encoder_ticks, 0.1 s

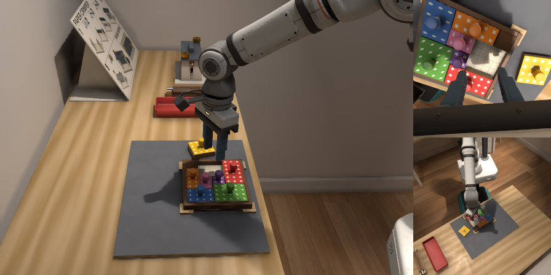R joints 13 29 98 0 52 -60, 592 -121 90, 0 0 -100, 73 -68 0, 44. Torso joints 430. Camera 428 635 639, 20 -81 -55, -96 -26 4
2196,2384,3165,2052,2644,1364,44,430

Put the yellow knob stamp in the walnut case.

2236,2434,3078,2052,2679,1421,44,430
